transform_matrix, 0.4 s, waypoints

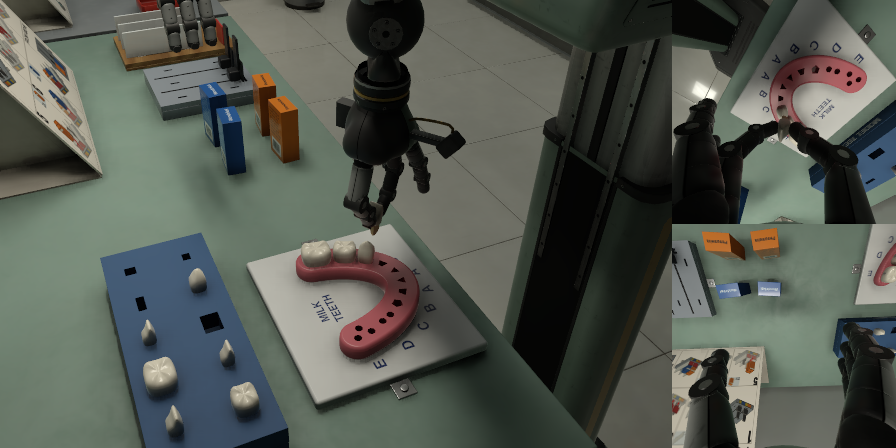R 442 -301 271, 0 0 -100, 0 100 0, 126, tips 0 -75 145, 23 74 147, 0 74 147, -23 74 147. L 308 21 122, 0 -1 -100, 86 51 0, 9, tips 0 14 144, 23 -81 144, 0 -12 146, -23 -84 143. Base. Camera 633 580 599, -35 -71 -61, -90 44 0
right matrix: -1.000 0.001 -0.002 0.442 0.001 1.000 0.001 -0.301 0.002 0.001 -1.000 0.271; gripper: 0.126; thumb: 0.000 -0.075 0.145; index: 0.023 0.074 0.147; middle: 0.000 0.074 0.147; ring: -0.023 0.074 0.147
left matrix: -0.509 0.861 0.000 0.308 0.861 0.509 -0.006 0.021 -0.005 -0.003 -1.000 0.122; gripper: 0.009; thumb: 0.000 0.014 0.144; index: 0.023 -0.081 0.144; middle: 0.000 -0.012 0.146; ring: -0.023 -0.084 0.143
base: 0.000 0.000 0.000

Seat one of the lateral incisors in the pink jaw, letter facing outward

right matrix: -1.000 0.001 -0.003 0.442 0.001 1.000 0.001 -0.301 0.003 0.001 -1.000 0.271
left matrix: -0.539 0.843 -0.010 0.296 0.843 0.539 0.000 0.026 0.005 -0.009 -1.000 0.090; gripper: 0.000; thumb: 0.000 0.006 0.141; middle: 0.000 0.001 0.140
